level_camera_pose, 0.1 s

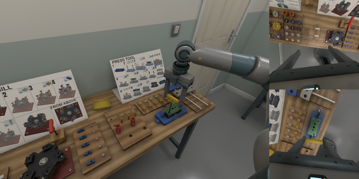R 201 438 490, 0 100 0, 66 0 -75, 77. L -502 294 65, 0 100 0, 68 0 74, 128. Base. Camera 1419, 0 61 79, 100 0 0
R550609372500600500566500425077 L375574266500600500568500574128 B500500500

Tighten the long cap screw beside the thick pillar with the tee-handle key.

R550609372500600500524500403067 L375573266
